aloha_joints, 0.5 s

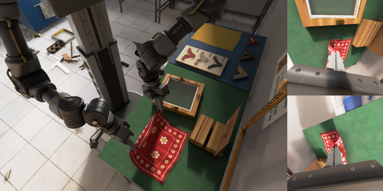R joints 2 17 -16 100 -35 -59 -49, 483 -195 111, 48 19 -85, -83 -21 -52, 2. L joints 67 -4 -126 92 -56 -51 108, 427 9 112, 45 -5 -89, 88 21 43, 2. Torso joints 916. Base. Camera 695 -268 741, -48 34 -81, 63 77 -5
[1.169, -0.073, -2.194, 1.602, -0.982, -0.887, 1.877, 0.02, 0.028, 0.294, -0.285, 1.745, -0.603, -1.034, -0.848, 0.02, 0.916, 0.000, 0.000, 0.000]

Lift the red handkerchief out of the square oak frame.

[1.003, -0.101, -2.192, 1.471, -0.916, -0.943, 1.798, 0.00, 0.033, 0.315, -0.445, 1.664, -0.468, -1.216, -0.880, 0.01, 0.917, 0.000, 0.000, 0.000]
